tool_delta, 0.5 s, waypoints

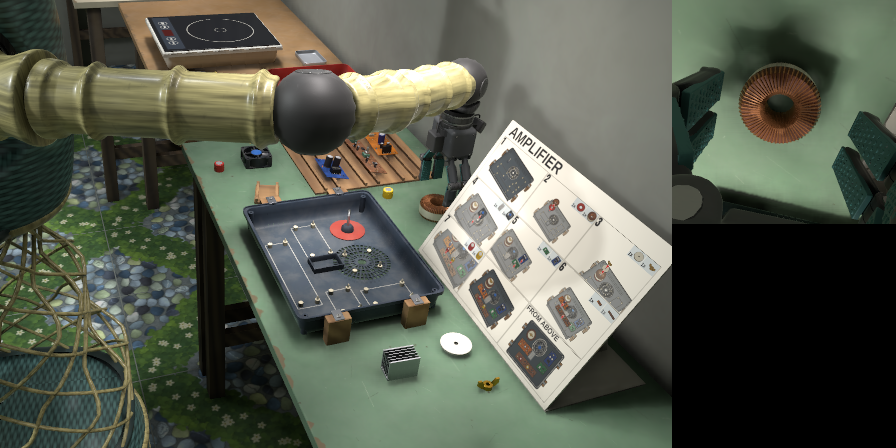R 276 755 1290, -1 100 1, 37 1 -93, 92. Base. Camera 822, 4 55 83, 100 -8 0

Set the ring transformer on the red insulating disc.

R498499544499501500500 B500500500
